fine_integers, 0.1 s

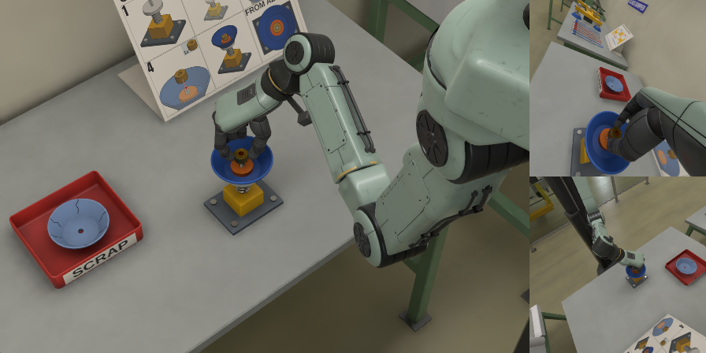R 556 -153 164, 0 0 -100, 77 64 0, 12, tips 20 35 148, 21 77 150, 8 55 76, -13 51 67. Base. Camera -127 683 1442, 37 -50 -78, -81 -59 -1
55579,-15346,16414,13356,28428,47,1155,1957,3498,14844,2093,7671,15009,844,5455,7593,-1348,5127,6690,0,0,0

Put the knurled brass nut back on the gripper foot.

55589,-15384,16435,13375,28421,33,0,2058,4028,14743,2117,7164,14911,843,5373,7644,-1348,5127,6890,-2,2,-1
